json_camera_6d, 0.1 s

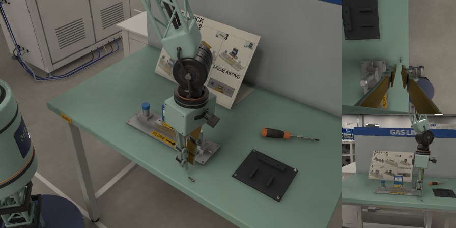R 50 140 998, -1 76 65, -73 44 -52, 20. Camera 1692, 0 -77 -63
{"arm": {"position": [0.050, 0.140, 0.998], "rotation": [0.682, 0.481, -0.551, -0.731, 0.439, -0.522], "gripper": 0.020}}

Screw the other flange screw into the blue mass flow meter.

{"arm": {"position": [0.075, 0.167, 0.979], "rotation": [0.650, 0.485, -0.586, -0.760, 0.414, -0.501], "gripper": 0.020}}
